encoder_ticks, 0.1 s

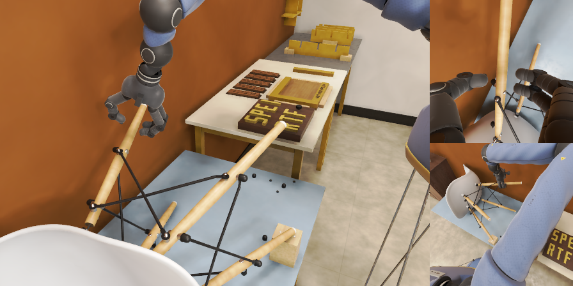R joints 116 37 -127 103 -70 -12 -19, 871 -339 433, 37 -28 -89, -91 9 -40, 46, tips 0 -35 159, 15 34 160, -15 34 160. Torso joints 748. Base. Camera 685 529 889, -5 -86 -51, -100 6 0
3373,2473,605,3224,1248,1917,1832,46,0,-35,159,15,34,160,-15,34,160,748,0,0,2048

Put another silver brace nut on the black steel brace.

3362,2469,602,3221,1251,1906,1835,46,0,-35,159,15,33,160,-15,33,160,748,0,0,2048
